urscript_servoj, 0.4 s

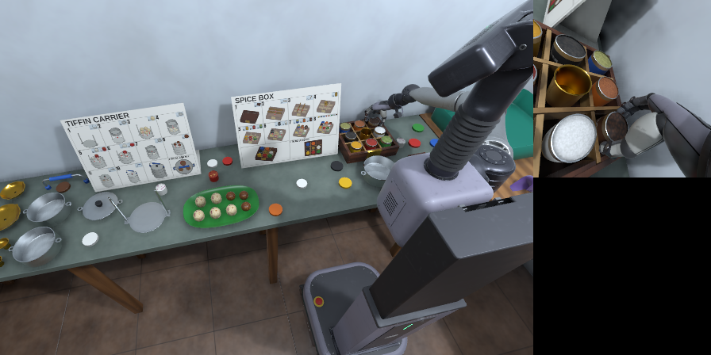R joints 88 47 68 66 -58 -36 -38, 612 -217 66, -1 1 -100, 76 65 0, 51, tips 13 7 105, 20 71 106, 6 70 105, -9 35 50. Torso joints 757. Base. Camera -266 435 916, 61 -11 -78, -20 -98 -2
servoj([1.5274, 0.8189, 1.1898, 1.1525, -1.0087, -0.6228, -0.6571])
rq_move(94)
set_thumb([0.013, 0.007, 0.105])
set_index([0.020, 0.071, 0.106])
set_middle([0.006, 0.070, 0.105])
set_ring([-0.009, 0.035, 0.050])
set_torso([0.757])
set_base([0.000, 0.000, 0.0000])

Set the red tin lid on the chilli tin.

servoj([1.6109, 0.8810, 1.1626, 1.2332, -1.0328, -0.6557, -0.6158])
rq_move(74)
set_thumb([0.013, 0.004, 0.105])
set_index([0.020, 0.074, 0.105])
set_middle([0.006, 0.075, 0.105])
set_ring([-0.008, 0.034, 0.055])
